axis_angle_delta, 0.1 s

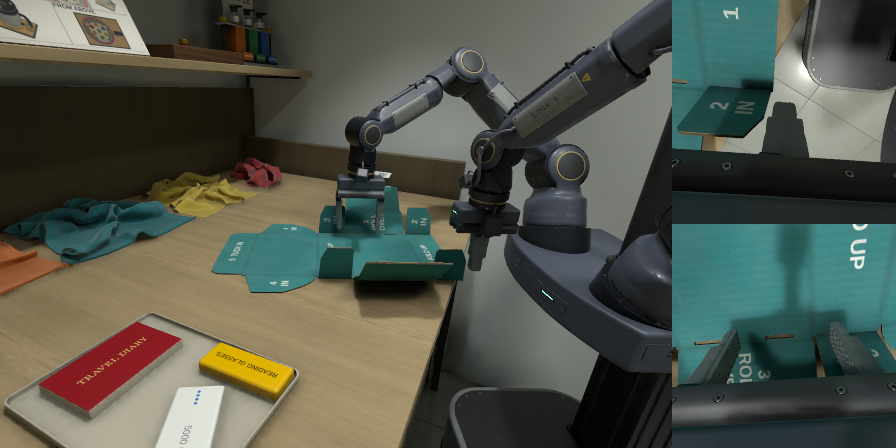R 555 -156 36, 0 0 -100, 100 2 0, 85. L 341 60 43, 0 0 -100, -100 -3 0, 0. Base. Camera 636 689 363, -3 -93 -36, -100 2 4

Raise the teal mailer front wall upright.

right position: 0.2 -0.2 -1.1; rotation: -0.34 -0.57 0.74 0.7
left gripper: 0.0
base: 0.0 0.0 0.0
